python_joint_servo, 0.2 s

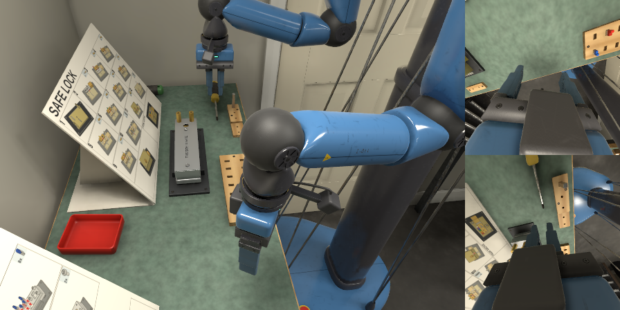R joints -1 -12 120 1 -107 95, 354 -211 117, 1 1 -100, -100 7 0, 18. L joints 16 -15 121 0 -107 -45, 330 285 114, 0 0 -100, -49 -87 0, 75. Torso joints 828. Base. Camera 419 570 575, -11 -74 -67, -99 13 2
right.servo_j([-0.010, -0.212, 2.091, 0.009, -1.874, 1.656])
right.gripper.move(0.018)
left.servo_j([0.275, -0.255, 2.116, 0.003, -1.859, -0.790])
left.gripper.move(0.075)
torso.move(0.828)
base.move(0.000, 0.000, 0.000)

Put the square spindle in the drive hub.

right.servo_j([0.115, -0.308, 2.163, 0.003, -1.859, 1.495])
left.servo_j([0.276, -0.254, 2.115, 0.003, -1.859, -0.790])
